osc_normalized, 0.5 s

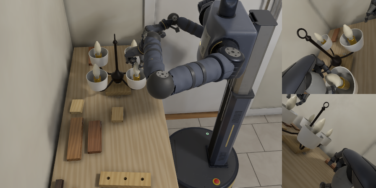R 393 -324 962, 47 24 -85, 76 38 53, 32, tips 15 14 124, 15 79 126, 6 44 74, -10 40 66, -21 39 60. L 437 27 1064, -1 0 -100, -78 62 1, 17, tips 14 -24 124, 16 -66 125, 7 -45 70, -10 -42 61, -21 -41 56. Base. Camera 390 1093 1894, 2 -72 -69, -100 -2 0

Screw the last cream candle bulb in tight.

[0.000, 0.000, 0.000, 0.000, 0.000, 0.000, 0.33, 0.000, 0.000, 0.000, 0.000, 0.000, 0.000, 0.000, 0.000, 0.000, 0.000, 0.000, 0.000, 0.000, 0.000, 0.000, 0.000, 0.000, 0.000, 0.000, 0.000, 0.000, 1.00, -0.021, -0.081, -0.019, 0.024, 0.080, -0.026, 0.000, 0.000, 0.000, 0.000, 0.000, 0.000, 0.000, 0.000, 0.000, 0.000, 0.000, 0.000]
